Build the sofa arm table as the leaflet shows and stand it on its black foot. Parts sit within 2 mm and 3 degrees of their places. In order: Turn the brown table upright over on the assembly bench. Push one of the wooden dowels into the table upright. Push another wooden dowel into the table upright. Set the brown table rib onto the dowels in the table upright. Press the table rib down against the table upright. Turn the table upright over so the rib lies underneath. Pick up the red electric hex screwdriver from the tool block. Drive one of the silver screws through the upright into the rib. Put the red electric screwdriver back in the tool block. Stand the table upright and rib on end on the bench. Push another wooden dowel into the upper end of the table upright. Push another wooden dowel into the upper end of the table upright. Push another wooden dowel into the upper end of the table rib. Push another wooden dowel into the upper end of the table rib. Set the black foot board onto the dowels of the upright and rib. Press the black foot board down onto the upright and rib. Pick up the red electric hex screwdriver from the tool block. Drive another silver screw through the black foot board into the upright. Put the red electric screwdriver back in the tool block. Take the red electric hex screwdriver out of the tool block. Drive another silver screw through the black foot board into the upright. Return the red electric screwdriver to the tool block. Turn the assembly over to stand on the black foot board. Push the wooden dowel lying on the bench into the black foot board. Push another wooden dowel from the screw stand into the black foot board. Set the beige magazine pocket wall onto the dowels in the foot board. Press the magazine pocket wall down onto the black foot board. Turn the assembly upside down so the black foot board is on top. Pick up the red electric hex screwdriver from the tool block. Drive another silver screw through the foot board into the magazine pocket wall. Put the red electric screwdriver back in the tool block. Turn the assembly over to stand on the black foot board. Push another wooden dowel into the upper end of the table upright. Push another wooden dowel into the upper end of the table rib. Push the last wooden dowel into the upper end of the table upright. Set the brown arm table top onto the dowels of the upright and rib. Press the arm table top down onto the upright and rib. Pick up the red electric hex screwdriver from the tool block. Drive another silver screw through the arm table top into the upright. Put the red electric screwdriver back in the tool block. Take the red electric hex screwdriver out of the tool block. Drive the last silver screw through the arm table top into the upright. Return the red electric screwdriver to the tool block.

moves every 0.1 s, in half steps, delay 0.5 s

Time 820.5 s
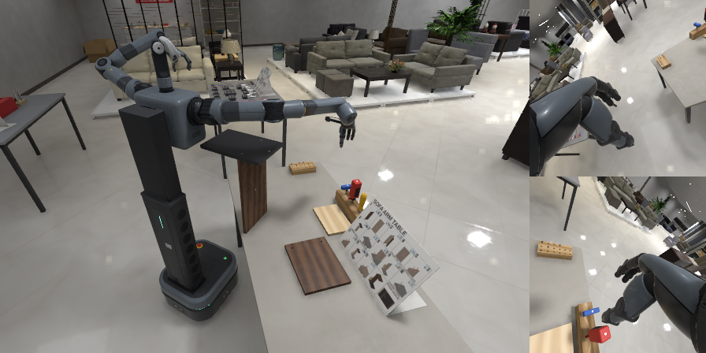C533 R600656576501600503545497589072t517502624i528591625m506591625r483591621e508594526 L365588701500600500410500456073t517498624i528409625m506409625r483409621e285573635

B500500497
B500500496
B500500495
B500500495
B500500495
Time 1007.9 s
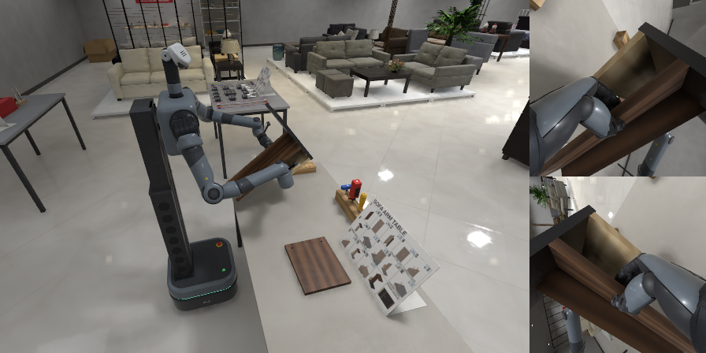C533 R517685576457479588552574543013t513533622i525563624m506563625r486561620e439674488 L506686619506480402434426512013t513467622i525438625m506437625r486439620e398656678

R467468483513498465500 L465462485502506462500
R467468483512498463500 L463462484500506462500
R465470483512496463500 L461464484502506462500
R465474483512496463500t510542478m500486494 L461468486504508462500t510458477i498530485r501509496
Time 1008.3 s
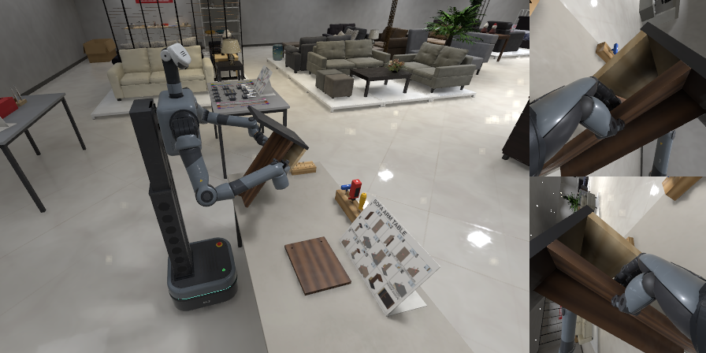C533 R511681573451486586571551548013t512533622i525562624m506563625r486561620e430676488 L501682616501487401414449506014t513468623i525438625m506437624r486439620e389660677

R467478483513496465500 L463472486502508464500
R471488485509496472500 L467484487501508470500
R477498489507496480500 L474492489501508478500
R488498493503496488500t512543477i498476489 L484492495
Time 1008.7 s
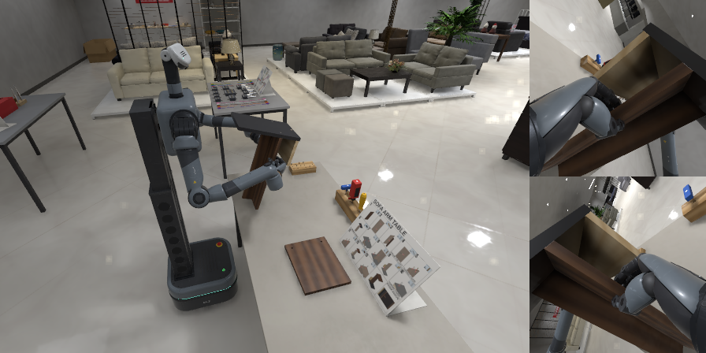C533 R506677571449492586581530551013t512533622i525561624m506563624r486562620e423677488 L495678613498493400405470504014t513468623i525439625m506437624r486438619e383662674

L490490496496510496500t511457477r501508497
L494488498
hold
R498490496 L494484498498508500500
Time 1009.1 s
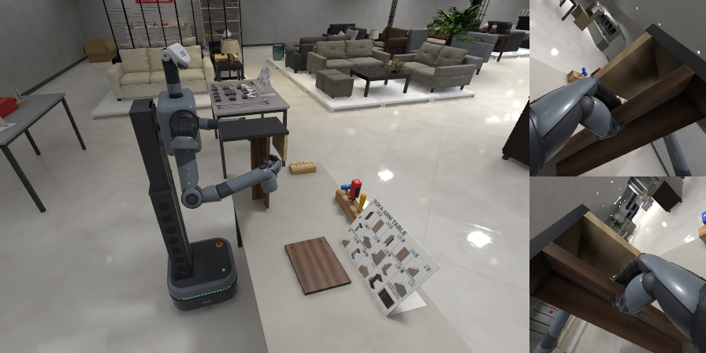C533 R499675568448499585585505552013t511532623i525560624m506562624r486562620e416679489 L489676611498500400400495502014t513468623i525439625m506437624r486438619e376667669

Rt513543476r501489495 Lt512457476
hold
hold
hold
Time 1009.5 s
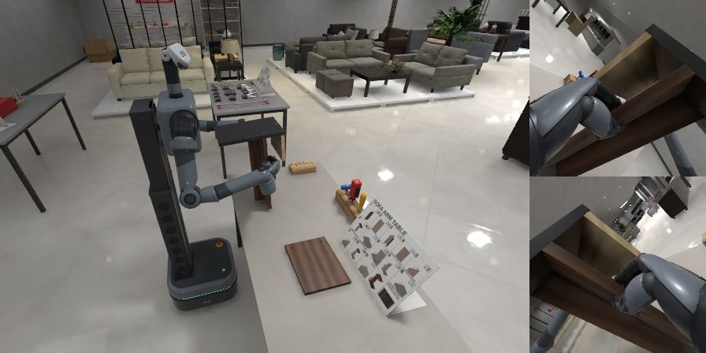C533 R498676568448500585585500552013t512532623i525560624m506562624r486562620e415679490 L487677610497501400400500503014t513468623i525439625m506437624r486438618e375668667

hold
hold
hold
R498498496500498504500 L494494498498508502500
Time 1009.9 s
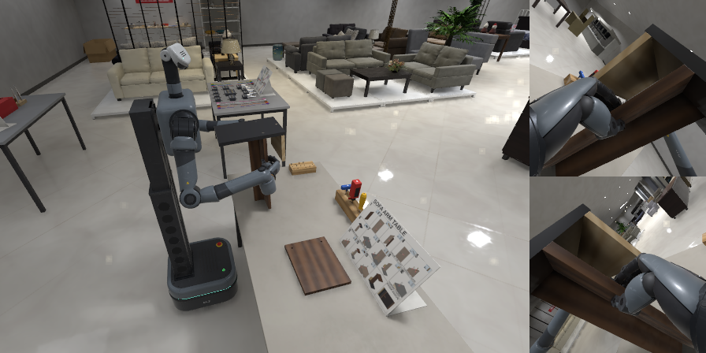C533 R497676568447500585585500553013t513532623i525561624m506562624r486561619e415679490 L487677610497501400400500503014t514468623i525439625m506438624r486438618e375668667

R498508496498498506500t513543476i498475488 L494504498496508506500t513457476m500514495
R498510496498496506500 L494506498496508506500
R498506498498496504500 L494502498
R498504498 L494498498498508502500
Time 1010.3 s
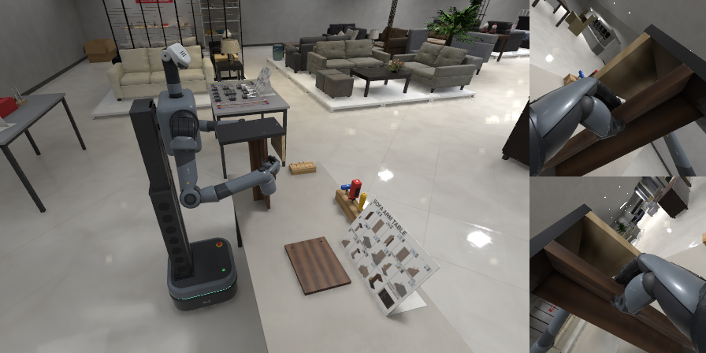C533 R498676568447500585585500553013t513532623i525561624m506562624r486561619e415679490 L487677610497501400400500503014t514468623i525439625m506438624r486439618e375668667

R498500498 L492496498e512496507
R498498498 L494496498e512496505
R498500498t513544476m500488495r501490495 L494498498e512500501
R498502498 Le510500502
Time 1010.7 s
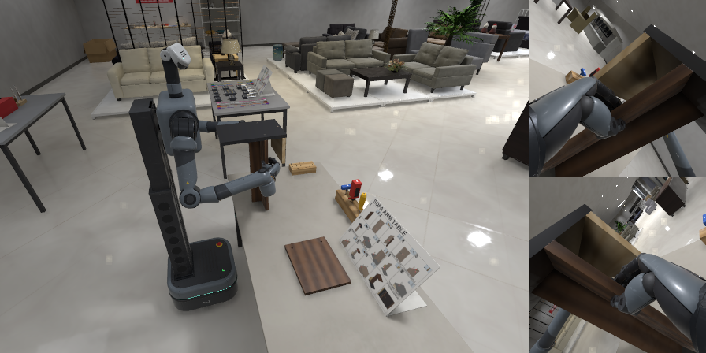C533 R498679567448499585585503552013t514532623i525561624m506562624r486561619e415679490 L487680610497500400400497503014t515468623i525439625m506438624r486439618e375669666

hold
L496498500
hold
hold
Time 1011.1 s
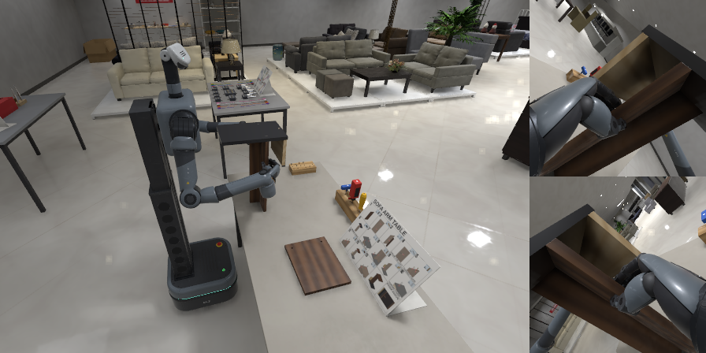C533 R498681567448498585585503552013t515532623i525561624m506561624r486560619e415679491 L487681610497499400400496503014t516469623i525439625m506438624r486440618e376669666

hold
hold
hold
hold
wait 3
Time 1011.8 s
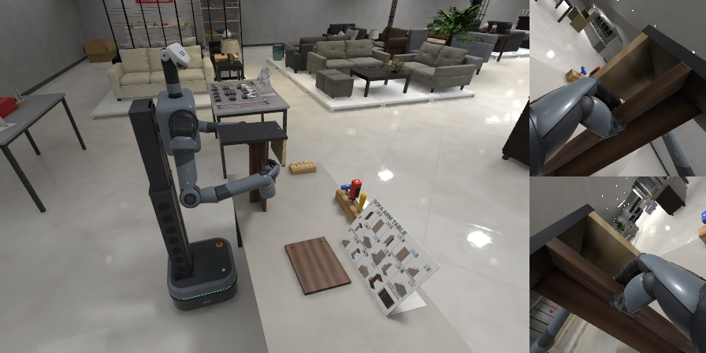C533 R497681567448498585585503552013t516531623i525561624m506561624r486559618e415679491 L487681610497499400400497503014t517469623i525439625m506438624r486440618e376669666

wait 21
Rt513544475r501491496
hold
hold
hold
hold
hold
hold
hold
hold
hold
hold
Rt510544475
Lt511457476i498531484r501507497
hold
hold
hold
hold
hold
hold
hold
hold
hold
hold
hold
hold
hold
hold
hold
hold
Rt509544476m500489496r501491495
hold
hold
hold
hold
hold
hold
R492500496498496500500 L490498498500508500500
R486500495500496498500 L484498497500508498500
R484500495500496496500 L480498495502506496500
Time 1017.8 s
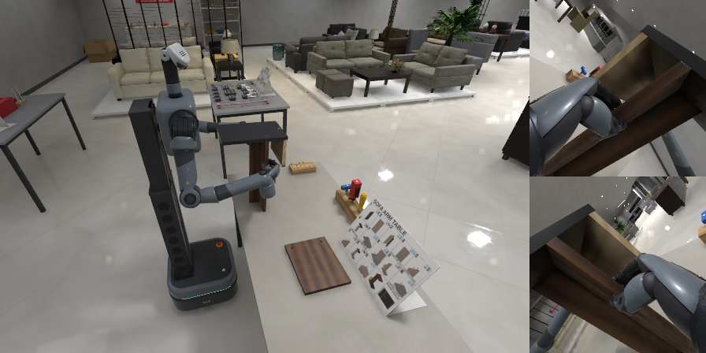C533 R497681567448499585585503552013t517531623i525561624m506561624r486559617e415679491 L487681610497499400400497503014t517469623i525439625m506438624r486440618e376669666

R484500495 L480498497502506496500
R490500496 L486498499
hold
hold
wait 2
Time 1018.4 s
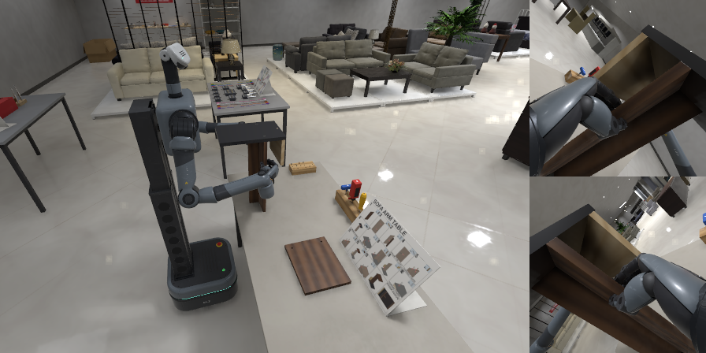C533 R495681567448499585585500552013t517531623i525561624m506561624r486558617e413679491 L485681609497500400400499503014t517469623i525439625m506438624r486440618e374669665

Lt509457477
Rr501492496
hold
hold
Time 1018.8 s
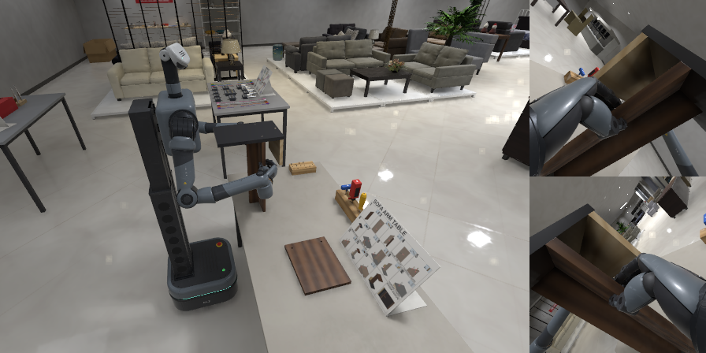C533 R494681566448500585585500552013t517531623i525561624m506561624r486559617e412679490 L484681609497500400400500503014t517469623i525439625m506438625r486440618e373669665

hold
hold
R500500498498496500500
hold
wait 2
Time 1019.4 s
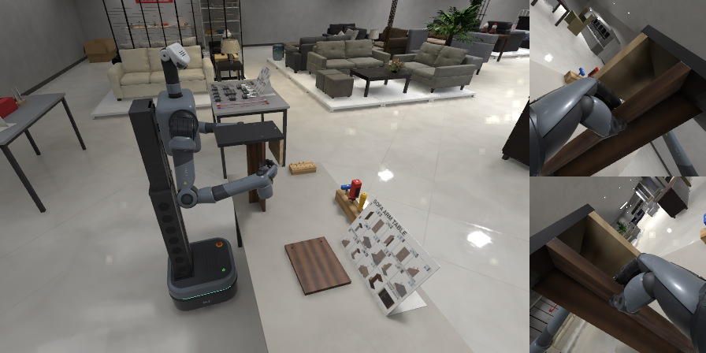C533 R494681566448500585585500552013t517531623i525561624m506561624r486559617e412679490 L484681609497500400400500503014t517469623i525439625m506438625r486440618e373669665

hold
hold
hold
hold
hold
hold
hold
hold
hold
hold
hold
hold
hold
Rm500489495r501493497
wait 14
Rt509543477i498476489 Lt509458478r501506498
Rt507537482i498480491m500491496r501494498 Lt508464484i498527487m500511496r501505498
R500502498t506528488i499485494m500494497r501496499 L496502500t506473490i498521491m500508497r501504499
Rt502512497i499494498m500497499r500498499 Lt503488497i499509497m500503499r500502500
Rt500499500i500501500m500501500r500500499 L498500500t500500499i500499500m500499500r500499500
Rr500501500 Lt500501500i500499500
Rt500499500i500502500m500502500r500502500 Li500498500m500498500r500498500
Rt500499499i500502500m500503500r500503500 Lt500501500i500498500m500498500r500497500
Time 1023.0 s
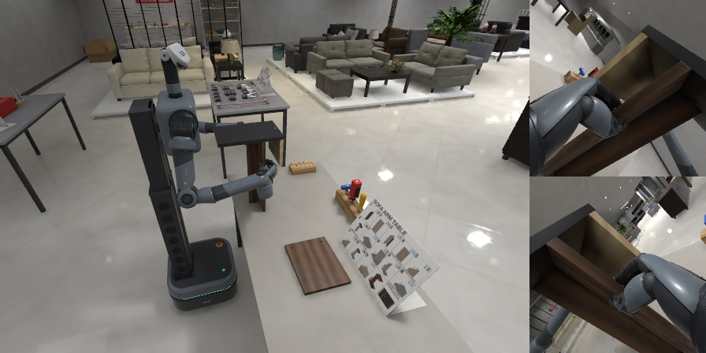C533 R494681566447500585585499553013t517531623i525561624m506561624r486559617e412679490 L484681609497500400400500503014t517469623i525439625m506438625r486440618e373669665

Rt500497499i500505500m500505500r500505501 Lt500503500i500495500m500495500r500495500
Rt500496499i500505500m500505500r499508502 Lt500505500i501494500m500494500r499492502
Rr499507503 Li500496500m500496500
Rt500499500r500504502 Lt500501500i500498499r500496502
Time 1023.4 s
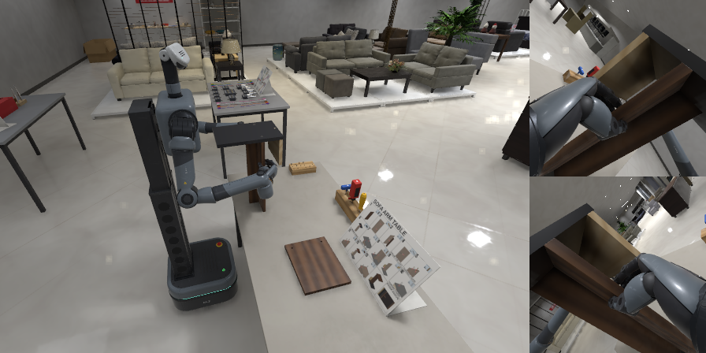C533 R494681566447500585585500553018t517528624i525562624m506562624r486560617e412679490 L483681609495500400400500505019t517472623i525437625m506437625r486439618e373669665

Rt500499500i500503500m500503500r500503502
Rt500493501i501508500m500508500r499507501 Lt500505500i501494500m500494500r499494501
Rt500492500i501510500m500509500r499509501 Lt500508500i501491500m500491500r499492501
Rt500493500m500507500
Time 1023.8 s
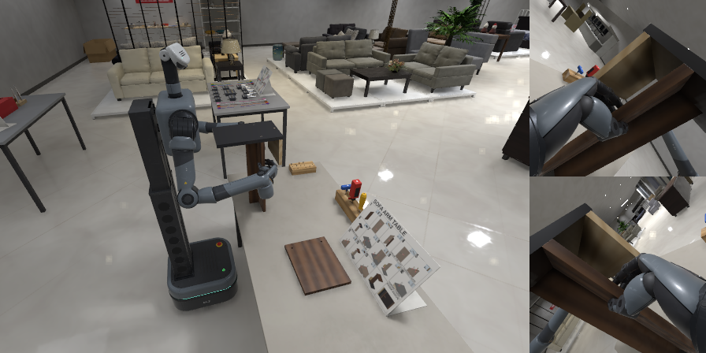C533 R494681566446500584584500554027t516524623i525567624m506568624r486567619e413679490 L483681609494500400400500506029t517476624i525431625m506431625r485431619e374669665

hold
hold
hold
hold
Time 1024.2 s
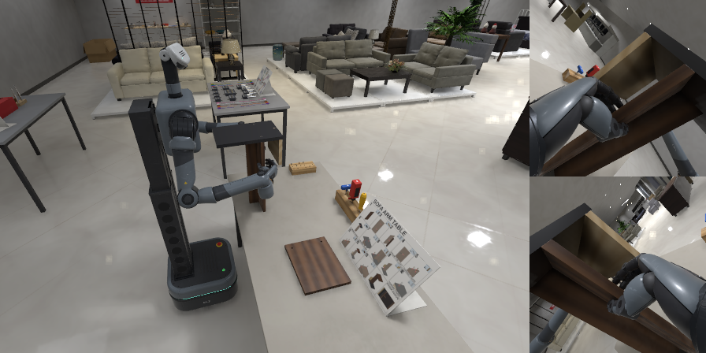C533 R494681566446500584584500554035t516521623i526572624m506573624r485573621e413679490 L483681609494500400400500506033t517478624i526428625m506428625r485428621e374669665

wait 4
R500500502
hold
hold
R505498486 L495500514
R509498470 L491498530
R510498462 L490498538
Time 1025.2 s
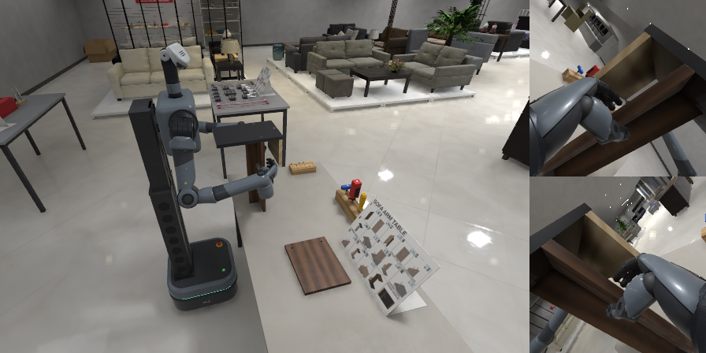C533 R494681566446500584584500554046t516516623i526578624m506578624r485578621e413679490 L483681609494500400400500506045t517484624i526422625m506422625r485422621e374669665

R510498458 L488498541
R514496451 L486496549
R514494447 L486496553e491488514
R509496466502500500500 L491498532e495490512
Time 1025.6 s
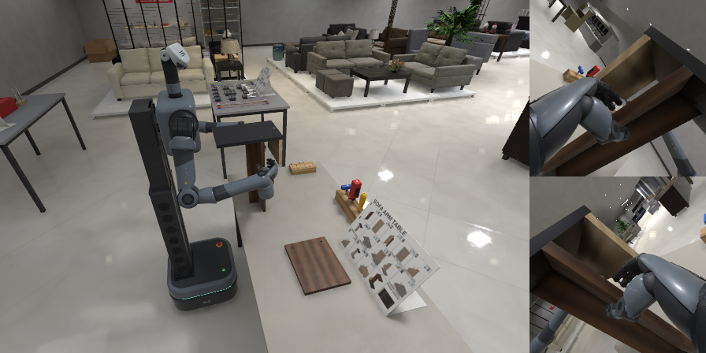C533 R495681564446500584584500554046t516516623i526578624m506578624r485578621e413679490 L482681611494500400400499506045t517484624i526422625m506422625r485422621e373669665

L497498512
hold
hold
R513468483483498487500t501497500i500503500m500503500r500503500 L499470526522504495500t500496500i500502500m500503500r500503500
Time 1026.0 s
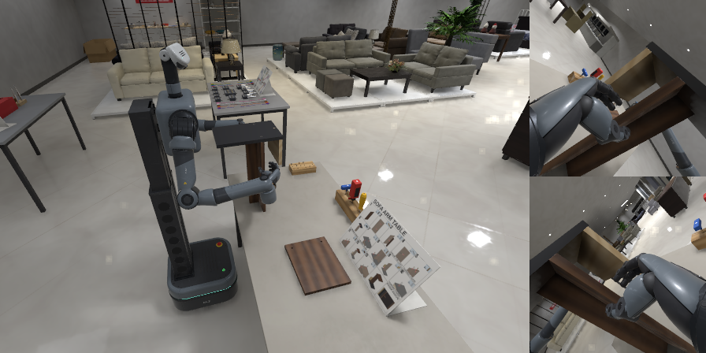C533 R498680554446500584584500554046t516516623i526578624m506578624r485578621e415678487 L480680621494500400400500506045t517484624i526422625m506422625r485422621e371667667

R525434467467494471500t501491500i501508500m500509500r499509500 L498438554542506490500t500490500i499508500m500509500r501509500
R528420461460490466500i501509500m500509500 L499424564550508490500t500487500i499512500m500512500r501512500
R526422463460490466500 L499424562552508490500t500489500i499512500m500512500r501512500
R527424465462492466500 L499426560550506490500t500493500i499508500r500505500
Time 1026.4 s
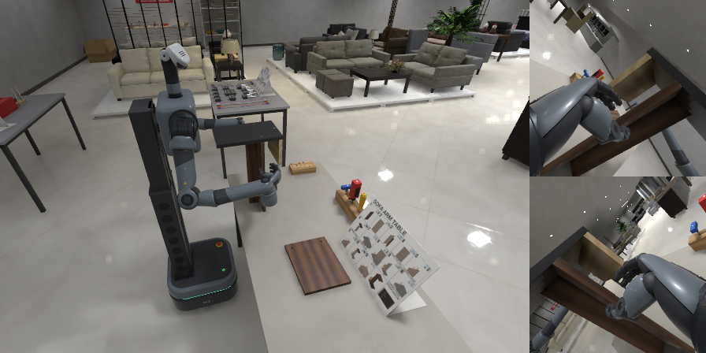C533 R498680551446500584584500554046t516516623i526578624m506578624r485578621e415677486 L479680624494500400400500506045t517484624i526422625m506422625r485422621e370666669

R528422463462492466500 L499424560550506488500t501490497i500506498m500503498r500505500
R524424463463492468500r500501500 L497426560550508490500t500501500i500502500m500502500e504420540
R525426465462492466500 L497428560550508490500t500499500i500502500m500501500r500503500e505420534
R525426465462492466500 L497428558550508490500t501485495i499509498m500505499r500502500
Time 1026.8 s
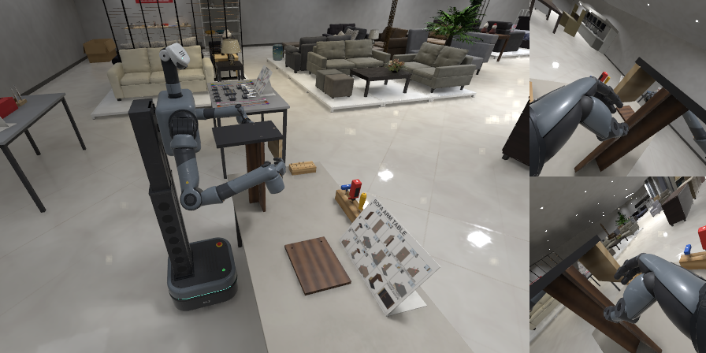C533 R504666544446535576580496559062t517508623i527587624m506586624r484586621e425670475 L478667637490535407401503512023t517472624i525433625m506433625r486434621e369651682

R525426467463492468500 L497428558550508490500t500501500i500501500m500501500
R523426467463490468500 L497428558550508490500t500497500i500502500m500502500
R523428465460490466500 L497430558550508490500t502487495i499508497m500505498
R523430465460492466500 L496432556550508490500t500501501i500499500m500501500
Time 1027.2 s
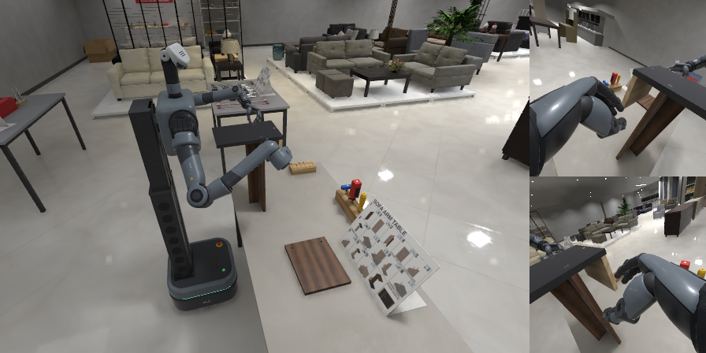C533 R509653536454565561576494565064t517507623i527587624m506587624r484587621e434662468 L478653649490565424402505518013t517467623i525438624m506437624r486438621e370638689

R521430467462492466500 L496430556550508490500t501488496i499507498m500504499
R521430467462492466500 L496430556550506490500t499510503i500495502m500497502
R521434469465492468500 L496436552548506490500
R511460481477496481500 L497462530530504495500
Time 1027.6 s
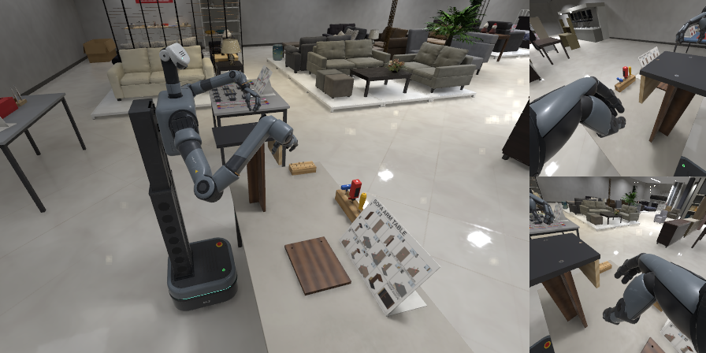C533 R515638527471589535570495572064t517507623i527587624m506587624r484587621e445648461 L477638663493589455403505525007t517464622i525441624m506440624r486439621e371623693

R504488494 L498486510
hold
L502502500
hold
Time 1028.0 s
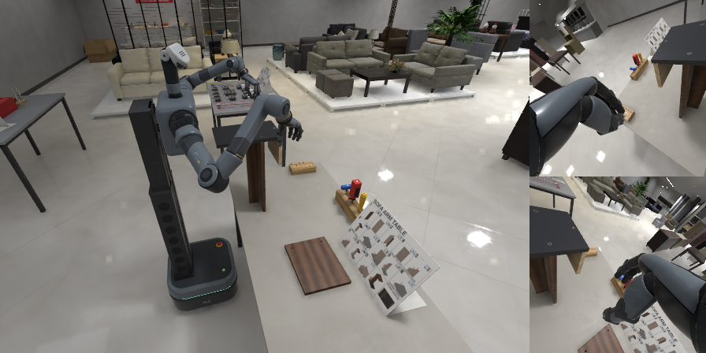C533 R521623519495600506564498577064t517507623i527587624m506587624r484587621e452634458 L476623676499600491405502531000t517459621i524443624m506442624r486439621e372611695

hold
B499500499
B497500493
B494500484
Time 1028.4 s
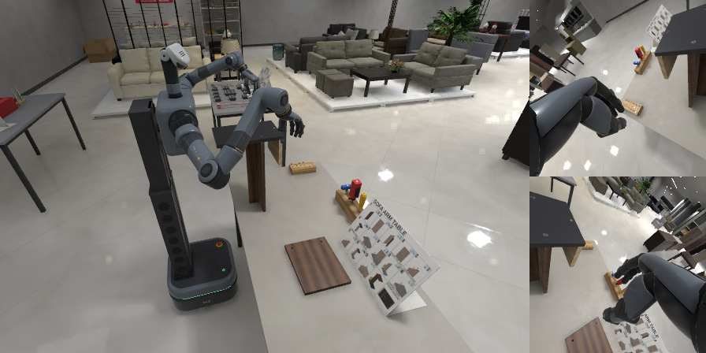C533 R522620517500600500563500577064t517507623i527587624m506587624r484587621e453629457 L476620679500600500405500532010t517466623i525440625m506440625r486439621e372607695

B491500474
R498498494 L498498496 B488500465
B485501458
L500498496 B483501451
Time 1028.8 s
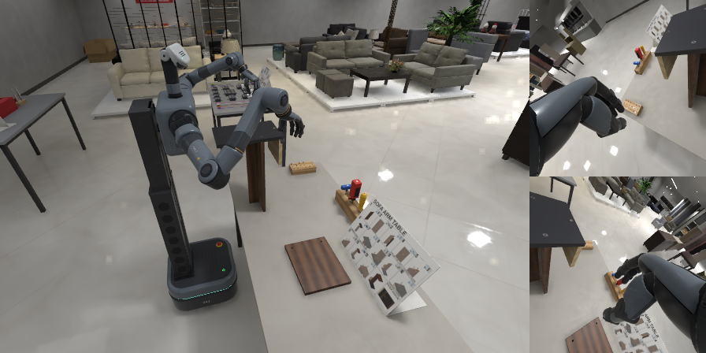C533 R522620517500600500563500577064t517507623i527587624m506587624r484587621e453629457 L476620679500600500405500533010t517466623i525440625m506440625r486439621e372607694

L500498498500502500500 B480501445
Le500494500 B478501440
R496500499 L498500499 B476502435
B474502430
